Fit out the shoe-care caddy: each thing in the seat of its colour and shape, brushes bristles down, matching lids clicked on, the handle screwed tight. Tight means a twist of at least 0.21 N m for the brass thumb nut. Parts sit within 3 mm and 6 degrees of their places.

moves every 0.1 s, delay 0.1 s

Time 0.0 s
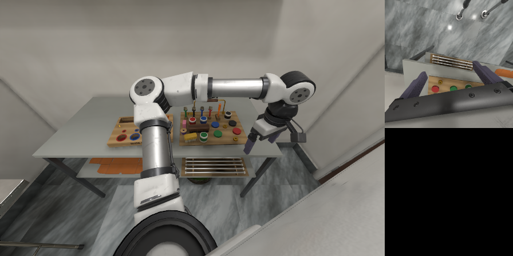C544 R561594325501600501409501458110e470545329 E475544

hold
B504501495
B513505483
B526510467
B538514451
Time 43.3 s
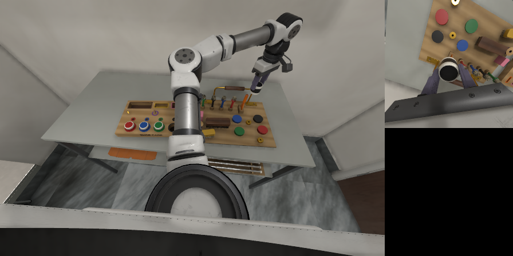C556 R572605374501600501415501447045e493559334 E504556

R449512484499510500500e447511492
R447514484499510501500
R446513484499510501500
R446513484499511501500
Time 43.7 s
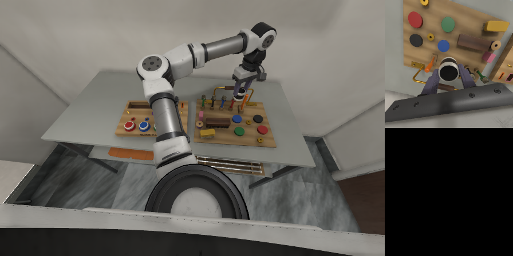C556 R552609368500600501409501459045e472562331 E504556

R446513483499511500500
R447513483499510500500
R447513484500510500500
R447514484500510501500
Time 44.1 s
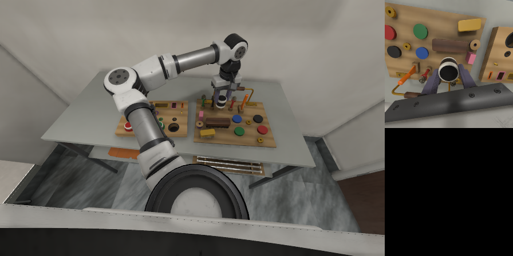C556 R530615361500600500404501473045e452566322 E504556

R446513484500510501500
R447513484499510500500
R447513484499511500500
R447513484500511500500
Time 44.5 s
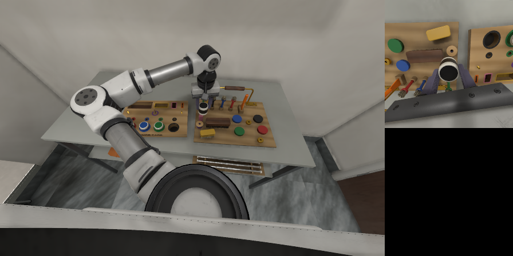C556 R508620354500600500401500487045e434570308 E504556

R447513484500510501500
R447513484500506501500
R449514485499503500500
R454516486
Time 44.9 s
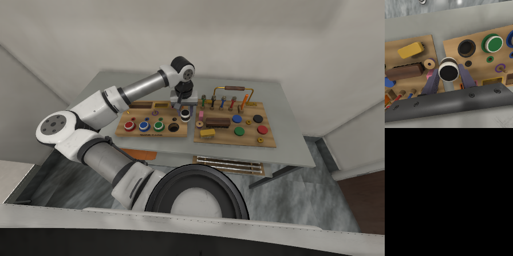C556 R487626348499600501400499499045e421575290 E504556

R462518488500501500500
R476518492
R489515497
R498510499
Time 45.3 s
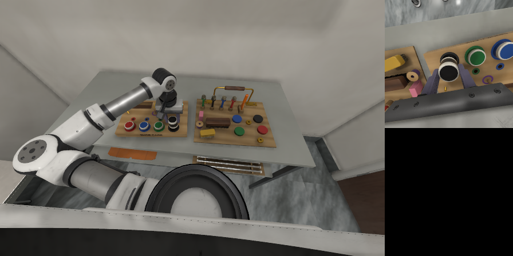C556 R473633343500600500400500500045e414580275 E504556

hold
hold
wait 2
R500500501
R500502501
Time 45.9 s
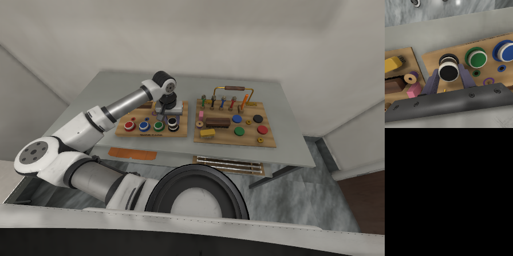C556 R473635343500600500400500500045e414581275 E504556

R500505500
R500506500
R500506500
R500505500
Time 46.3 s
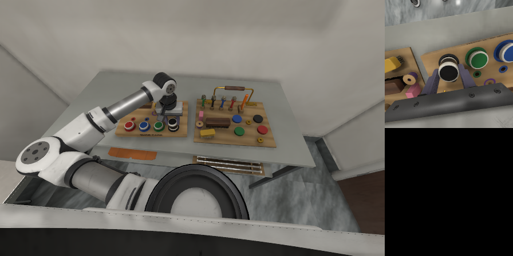C556 R473637343500600500400500500045e414582275 E504556

R500506500
R500506500
R500506500
R500505500e501506501
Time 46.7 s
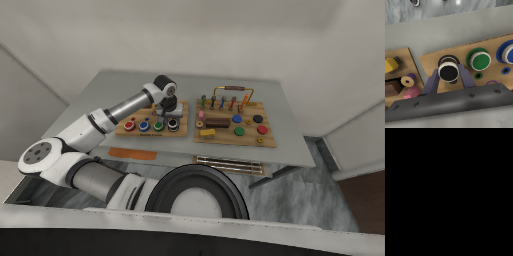C556 R473639343499600500400499500045e414583275 E504556

R500505500
R500506500
R500506500
R500506500
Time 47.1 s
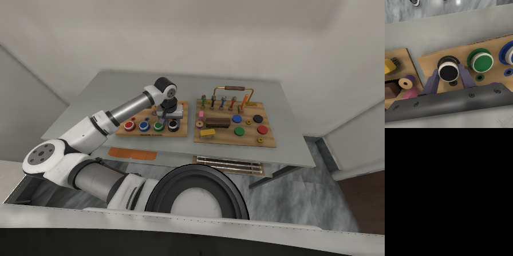C556 R473641343500600500400500500045e414585275 E504556

R500506500
R500504500
hold
hold
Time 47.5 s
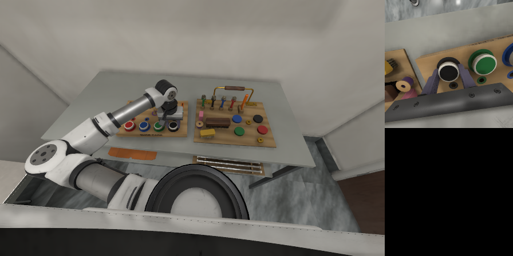C556 R473644343499600500400499500045e414586275 E504556

R500501500500500500510
R500501500500500500509
hold
hold
hold
